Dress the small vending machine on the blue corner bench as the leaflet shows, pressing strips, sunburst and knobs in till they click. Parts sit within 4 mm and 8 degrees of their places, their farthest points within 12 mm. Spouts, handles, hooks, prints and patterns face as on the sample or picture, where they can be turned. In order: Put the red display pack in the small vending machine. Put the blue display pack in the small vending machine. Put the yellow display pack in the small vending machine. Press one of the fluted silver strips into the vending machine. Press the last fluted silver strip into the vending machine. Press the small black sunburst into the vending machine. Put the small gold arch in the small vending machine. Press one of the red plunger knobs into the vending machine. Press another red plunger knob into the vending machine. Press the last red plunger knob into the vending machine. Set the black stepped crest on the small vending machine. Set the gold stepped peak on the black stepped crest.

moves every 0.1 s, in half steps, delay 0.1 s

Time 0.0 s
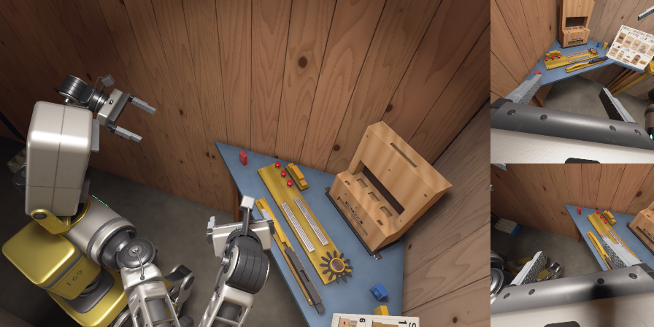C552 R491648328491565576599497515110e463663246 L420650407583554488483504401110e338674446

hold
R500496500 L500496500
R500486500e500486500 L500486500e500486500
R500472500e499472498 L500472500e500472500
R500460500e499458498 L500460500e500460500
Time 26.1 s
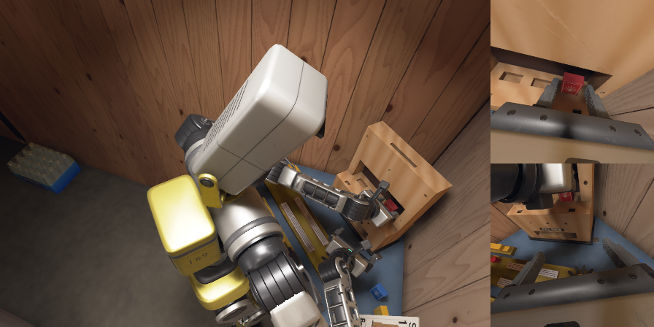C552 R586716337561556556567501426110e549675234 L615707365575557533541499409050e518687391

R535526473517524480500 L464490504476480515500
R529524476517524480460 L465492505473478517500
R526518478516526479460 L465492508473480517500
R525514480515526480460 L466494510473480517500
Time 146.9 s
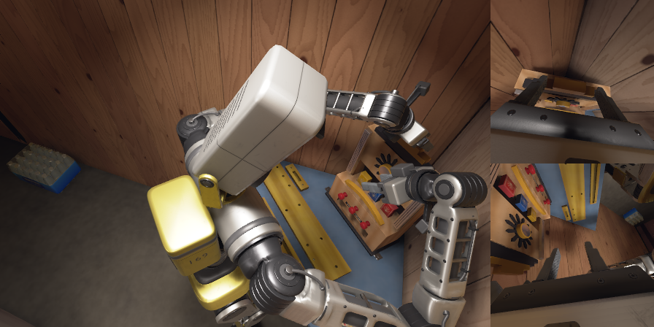C552 R576645349474577559409501459048e581655268 L609635380569567528539498408092e530632413

L437468480
L425478479500502500500e488478520
L426488476504496502500e489464512
L430498478507492505500e486452509
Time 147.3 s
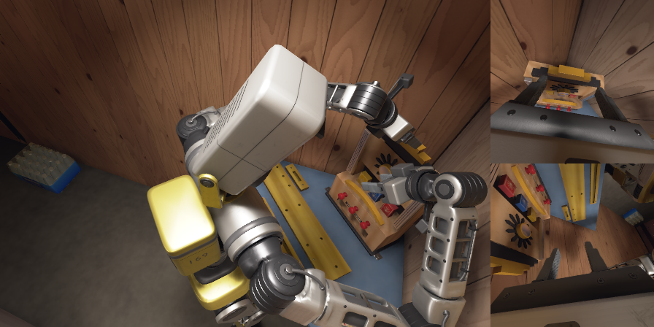C552 R576645349474577559409501459048e581655268 L596628376571566524536495407092e528629418

L445502481505492503500e488454502
L464502488504494502500e488464505
L482502494e494480499
hold
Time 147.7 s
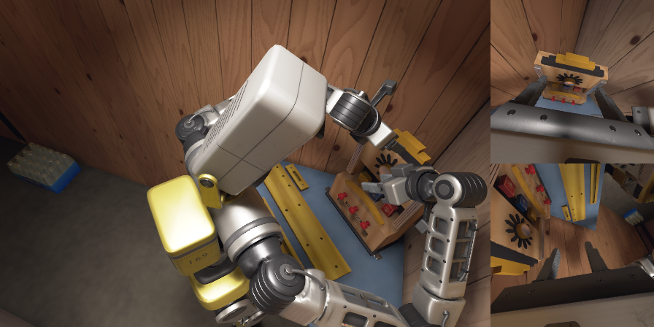C552 R576645349474577559409501459048e581655268 L585628373569566530541499409092e525620419

hold
hold
hold
hold
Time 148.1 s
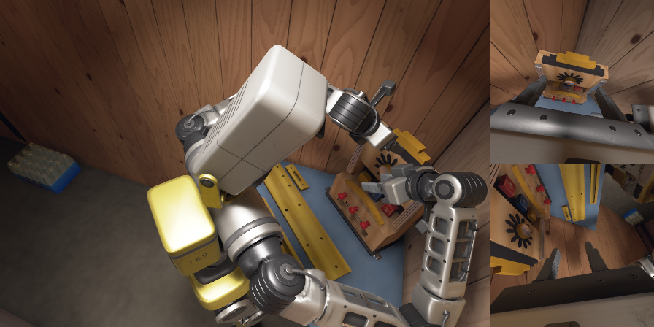C552 R576645349474577559409501459048e581655268 L585628372568567530541499409092e525619419

hold
hold
hold
hold
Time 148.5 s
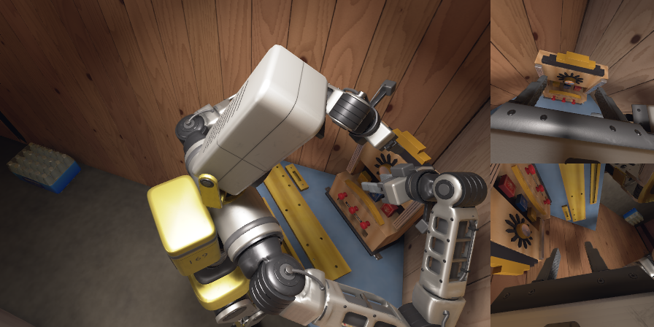C552 R576645349474577559409501459048e581655268 L585628372568567530541499409092e525619419

done
